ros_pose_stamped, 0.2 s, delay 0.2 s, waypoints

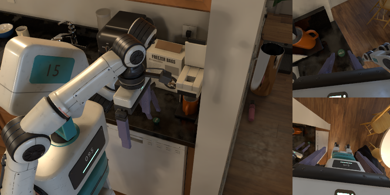R 299 60 470, 0 0 -100, 0 -100 0, 128. L 176 476 70, 44 -14 -89, -31 -95 0, 54. Camera 565 -436 1109, -31 66 -69, 92 38 -5
right_pose: {position: {x: 0.2991, y: 0.0600, z: 0.4702}, orientation: {x: -1.000, y: 0.001, z: 0.000, w: 0.001}}
right_gripper: {position: 0.1280}
left_pose: {position: {x: 0.1758, y: 0.4756, z: 0.0695}, orientation: {x: 0.959, y: -0.154, z: 0.233, w: 0.037}}
left_gripper: {position: 0.0540}

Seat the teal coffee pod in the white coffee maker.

left_pose: {position: {x: 0.1847, y: 0.4729, z: 0.0534}, orientation: {x: 0.961, y: -0.153, z: 0.229, w: 0.039}}
